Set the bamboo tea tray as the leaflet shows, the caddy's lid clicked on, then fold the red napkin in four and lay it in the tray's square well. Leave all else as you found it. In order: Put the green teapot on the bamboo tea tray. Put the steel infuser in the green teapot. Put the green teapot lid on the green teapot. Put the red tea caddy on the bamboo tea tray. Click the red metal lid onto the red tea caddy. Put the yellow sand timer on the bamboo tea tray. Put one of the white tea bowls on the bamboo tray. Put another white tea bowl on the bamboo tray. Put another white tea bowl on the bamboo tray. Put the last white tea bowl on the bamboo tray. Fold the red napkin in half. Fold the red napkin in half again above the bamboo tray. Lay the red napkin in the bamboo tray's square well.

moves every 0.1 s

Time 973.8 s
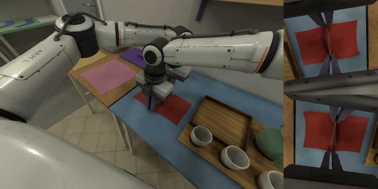C547 R510600321500600500575500433009e568516276 L532600345501600500425500567008e459525327

hold
hold
hold
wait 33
R500500500 L499501500
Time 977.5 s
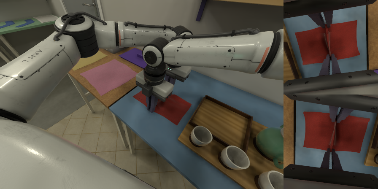C547 R510600321500600501575500433008e568516276 L532600345501600500425500567008e459525327

R500495500 L499497500
R500490500 L500492501
R500487500 L500487500500500500495
R500487500 L500486500e501491499
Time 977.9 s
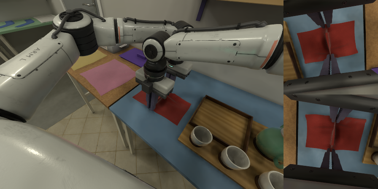C547 R510596320500600500575500433008e568514275 L532596345500600500425500567005e459524326

R500488500 L500488500e501492499
R500491500 L500492500e501495499
hold
hold
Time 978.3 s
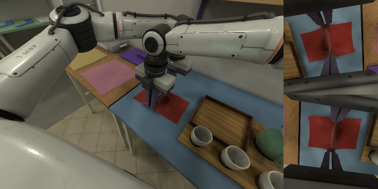C547 R510593321500600500575500433008e568512275 L532593345500600500425500567002e459521326

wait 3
L500500500
R500499499499499500500 L499499499
R498493494498497499500 L495492496498497498500
R495485488497494496500 L490484493496494496500
R494476483496490494500 L485476490495490495500
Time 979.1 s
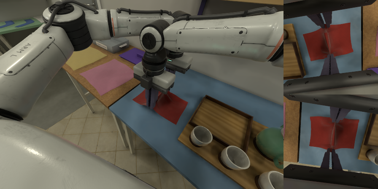C547 R509589318503600498578496437008e566511275 L530589343503600497422504563002e454520327

R496471481495487493500e484482496 L484471490495487494500
R501469483495485493500 L487470492495485493500
R505470486496484493500 L489471494496484494500e474489498
R511473489497484494500 L494473498497484495500e481489497
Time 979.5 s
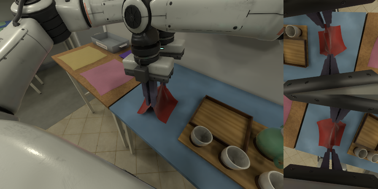C547 R509576310514599493589484457008e561503273 L524576340515599493411516543002e441516326

R516476492498483495500 L498475500497483495500e486488496
R520478496498483495500 L501478501498483496500e490490496
R523480498499483495500 L503479503499483496500
R526481500499482496500 L507482503499483496500
